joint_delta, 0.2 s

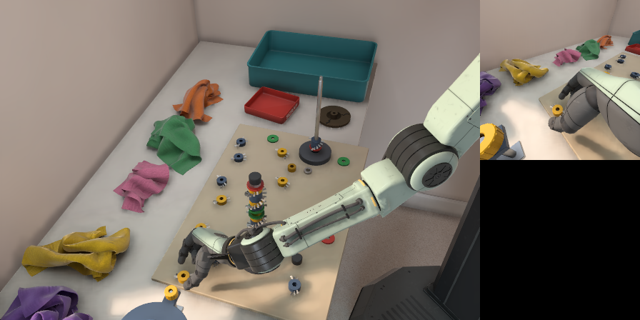R joints 14 28 43 -52 -50 131, 717 -282 51, 57 -14 -81, -25 -97 0, 33, tips 19 20 149, 20 92 150, 8 53 90, -13 48 80. Torso joints 755. Camera 879 333 960, -34 -65 -68, -86 50 -5

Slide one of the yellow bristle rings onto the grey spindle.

R505516456481521526492t500504500i500494500m499500500r500500500
